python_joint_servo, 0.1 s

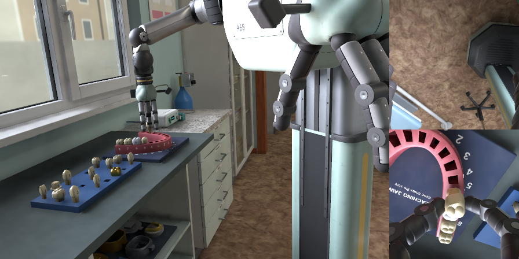R joints 77 110 -97 123 -72 -6 27, 248 -533 132, 0 0 -100, 27 96 0, 17, tips 0 -18 145, 23 78 145, 0 17 147, -23 78 145. L joints 2 129 -9 130 -59 26 -136, 353 433 312, 0 0 -100, 0 -100 0, 126, tips 0 76 145, 23 -74 147, 0 -74 147, -23 -74 147. Torso joints 781. Base. Camera 613 668 403, -41 -88 -24, -90 43 -7
right.servo_j([1.351, 1.923, -1.685, 2.144, -1.253, -0.111, 0.471])
right.gripper.move(0.017)
right.move_thumb(0.000, -0.018, 0.145)
right.move_index(0.023, 0.078, 0.145)
right.move_middle(0.000, 0.017, 0.147)
right.move_ring(-0.023, 0.078, 0.145)
left.servo_j([0.041, 2.258, -0.157, 2.273, -1.021, 0.449, -2.382])
left.gripper.move(0.126)
left.move_thumb(0.000, 0.076, 0.145)
left.move_index(0.023, -0.074, 0.147)
left.move_middle(0.000, -0.074, 0.147)
left.move_ring(-0.023, -0.074, 0.147)
torso.move(0.781)
base.move(0.000, 0.000, 0.000)

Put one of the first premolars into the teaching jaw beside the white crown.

right.servo_j([1.347, 1.920, -1.688, 2.140, -1.248, -0.113, 0.468])
right.gripper.move(0.002)
right.move_thumb(0.000, -0.010, 0.142)
right.move_middle(0.000, 0.005, 0.142)
left.servo_j([0.040, 2.259, -0.156, 2.272, -1.022, 0.450, -2.382])
